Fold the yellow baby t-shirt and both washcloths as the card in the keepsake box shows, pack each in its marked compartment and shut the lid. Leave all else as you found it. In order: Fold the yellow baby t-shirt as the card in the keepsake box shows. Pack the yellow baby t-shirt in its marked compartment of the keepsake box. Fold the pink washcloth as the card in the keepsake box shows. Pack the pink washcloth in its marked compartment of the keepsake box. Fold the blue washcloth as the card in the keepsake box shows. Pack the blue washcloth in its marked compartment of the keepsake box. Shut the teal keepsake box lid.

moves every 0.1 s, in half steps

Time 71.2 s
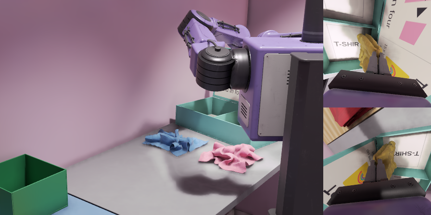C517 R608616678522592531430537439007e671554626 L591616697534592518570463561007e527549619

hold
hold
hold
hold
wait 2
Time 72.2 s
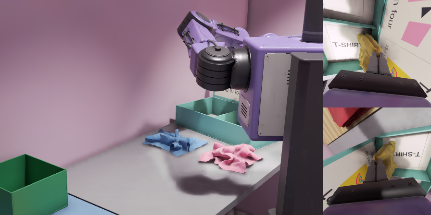C517 R608618678523592532430538439007e671556626 L591618697535592519569462561007e527550619

R486534490503500497500 L489534491503500497500e474512498
R480532483503500497500 L482534485504500494500
R477530480505500496500 L476530478
R474530477 L474528477
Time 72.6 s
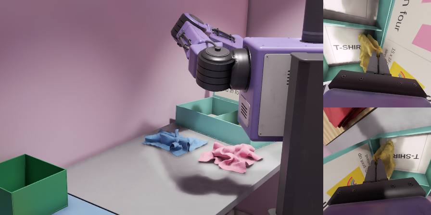C517 R605624676525591534431541440007e668558627 L588625695537591521568459560007e522551618

R473530475501500497500 L471528476
R473528475498500501500 L474528477498500501500
R474528477e482520504 L473530475
R474528477497500503500e482518504 L473528475497500503500
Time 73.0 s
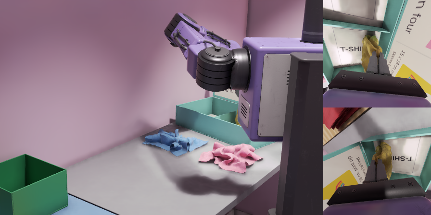C517 R601629672525591533431541440007e664559628 L584629692537591520568459560007e516551617

R471528476497500503500e486520502 L471528476
R471528476497500505500 L474526477497500503500
R473528475 L471528476497500505500
R473528475497500505500 L471530476496500506500
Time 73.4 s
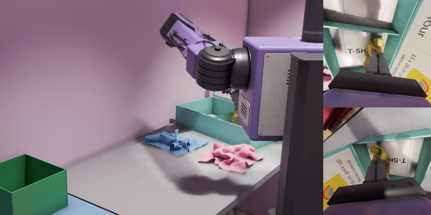C517 R596634668523592532430538439007e662562628 L579634687534592519569462561007e513551616

R473530475494500506500 L471530476494500508500
R471530476492500509500 L471530476492500509500
R471530476489500512500 L471530476491500511500
R471530476490500514500 L473530475489500512500
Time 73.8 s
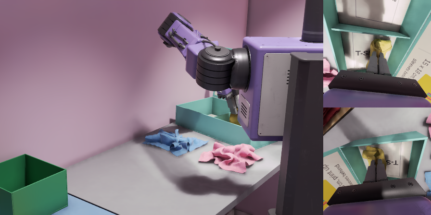C517 R591639664519594528429533438007e659565628 L575638683531594515571467563007e511550615

R471530476490500514500 L471530476488500514500
R471532476490500514500e500530500 L473532475488502514500
R473532475488500514500e502532499 L473532475488500514500
R474532477488500514500e504534499 L471534476488500514500
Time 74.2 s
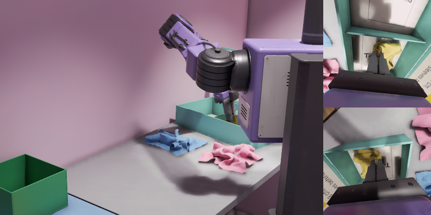C517 R586644660511597521427522436007e659569628 L570645679522597508573478565007e512552615

R474532477486500515500 L472532478488500514500
R474534477486500515500 L474534479487500517500
R479530481488500514500 L479528481488500514500
R483522487491502511500 L485522486491500511500
